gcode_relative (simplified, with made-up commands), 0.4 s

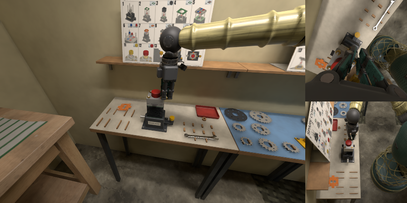R 608 -54 222, 0 1 -100, -99 -13 0, 12. Camera 138 2 509, 82 2 -57, 2 -100 0

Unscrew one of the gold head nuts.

G91 G1 X-4.2 Y0.4 Z0.0 A-0.4 B0.1 C-10.1 S27.1
